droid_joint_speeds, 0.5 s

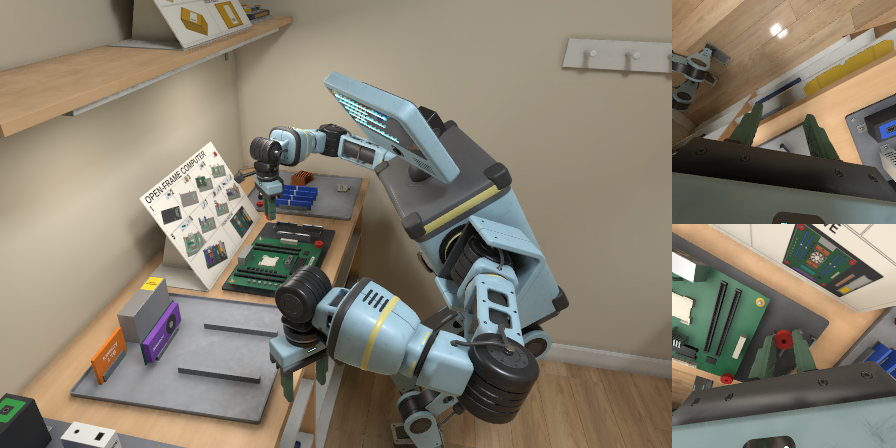R joints 127 53 -83 103 -86 100 -152, 517 -290 90, 0 0 -100, 37 -93 0, 24. L joints 143 74 -97 109 -81 99 -27, 459 411 113, 1 0 -100, 89 46 1, 58. Torso joints 316. Base. Camera 492 1002 786, -12 -86 -50, -99 13 2

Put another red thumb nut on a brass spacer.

[-0.10, -0.26, -0.03, -0.21, -0.11, -0.10, -0.09, 1.00, 0.00, 0.00, 0.00, 0.00, 0.00, 0.00, 0.00, 0.48, 0.000, 0.000, 0.000, 0.000]
